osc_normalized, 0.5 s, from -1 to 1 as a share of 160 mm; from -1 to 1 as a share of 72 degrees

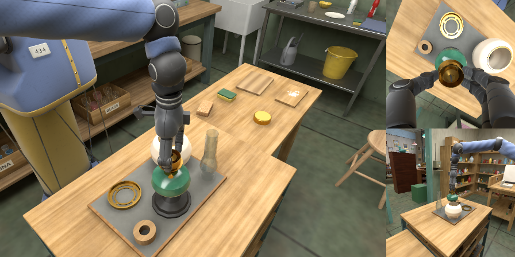R 806 -168 227, 0 0 -100, -38 92 0, 48, tips 0 -36 176, 15 34 178, -15 34 178. Camera 1088 -573 746, -36 67 -65, 87 50 4

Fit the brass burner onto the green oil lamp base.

[-0.004, -0.006, -0.002, -0.002, 0.002, -0.731, 0.57, 0.000, -0.013, 0.007, 0.000, 0.017, 0.003, 0.000, 0.013, 0.008]
